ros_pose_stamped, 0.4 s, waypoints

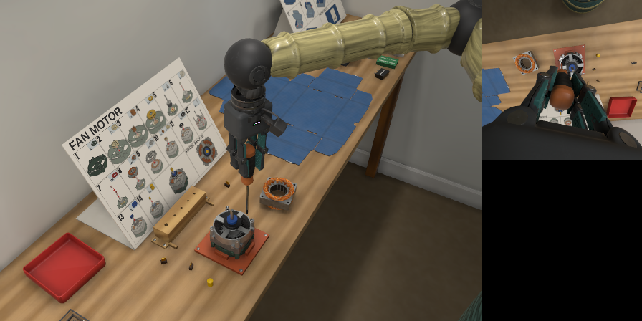R 622 -316 255, 0 -1 -100, 43 90 -1, 27. Camera 277 323 921, 36 -64 -68, -87 -50 0
pose: {position: {x: 0.6220, y: -0.3159, z: 0.2549}, orientation: {x: 0.219, y: 0.976, z: -0.004, w: 0.002}}
gripper: {position: 0.0271}

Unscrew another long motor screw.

pose: {position: {x: 0.6098, y: -0.3159, z: 0.2543}, orientation: {x: 0.577, y: 0.817, z: -0.003, w: 0.008}}
gripper: {position: 0.0005}
